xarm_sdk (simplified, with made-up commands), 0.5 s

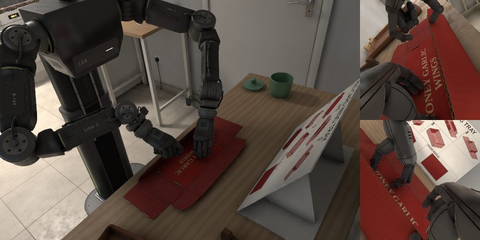R 479 -65 52, 13 4 -99, 95 29 14, 28, tips 11 12 90, 13 67 91, 5 36 62, -8 34 55, -18 33 50. L 521 47 15, 1 0 -100, -34 94 0, 45, tips 12 -10 105, 18 -67 105, 3 -67 105, -10 -68 102, -23 -69 92. Base. Camera 956 -490 682, -55 57 -61, 77 63 -10
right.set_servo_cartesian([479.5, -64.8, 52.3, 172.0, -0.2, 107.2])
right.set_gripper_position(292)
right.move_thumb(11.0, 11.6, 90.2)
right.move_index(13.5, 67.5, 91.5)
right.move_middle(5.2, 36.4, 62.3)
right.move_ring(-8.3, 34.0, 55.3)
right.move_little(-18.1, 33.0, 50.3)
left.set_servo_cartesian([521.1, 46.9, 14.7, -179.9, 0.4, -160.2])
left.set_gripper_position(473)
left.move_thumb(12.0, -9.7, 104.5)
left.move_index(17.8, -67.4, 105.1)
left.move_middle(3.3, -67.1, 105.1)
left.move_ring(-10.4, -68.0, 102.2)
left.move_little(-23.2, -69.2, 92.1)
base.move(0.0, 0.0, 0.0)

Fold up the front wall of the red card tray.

right.set_servo_cartesian([477.9, -73.1, 80.5, 176.1, 0.4, 108.6])
right.set_gripper_position(296)
right.move_thumb(11.6, 10.7, 90.1)
right.move_index(13.5, 67.6, 91.5)
right.move_middle(5.2, 36.4, 62.4)
right.move_little(-18.0, 33.0, 50.4)
left.set_servo_cartesian([519.6, 47.6, 15.1, -180.4, 0.1, -160.8])
left.set_gripper_position(395)
left.move_thumb(13.8, -17.3, 104.4)
left.move_index(17.4, -67.4, 105.4)
left.move_middle(4.0, -67.9, 106.5)
left.move_ring(-10.4, -68.1, 102.3)
left.move_little(-23.1, -69.3, 92.1)
base.move(0.1, 0.1, 0.0)
